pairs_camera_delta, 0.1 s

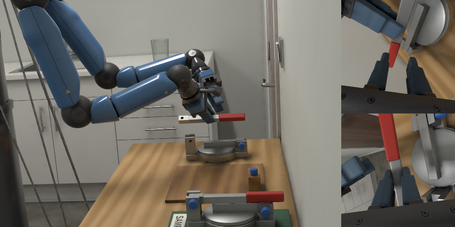R 129 10 1869, 46 54 71, -4 81 -59, 17. L 162 -30 1919, 34 74 -58, 6 60 80, 32. Base. Camera 584, -7 -97 -23

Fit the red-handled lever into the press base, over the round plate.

R: position x=+0 y=-1 z=+0 rotation rx=+0.1 ry=+0.0 rz=-0.1 grip=-17 | L: position x=-1 y=+4 z=-12 rotation rx=+0.3 ry=+3.8 rz=-0.7 | base forward=+0 left=+0 turn_left=+0.0
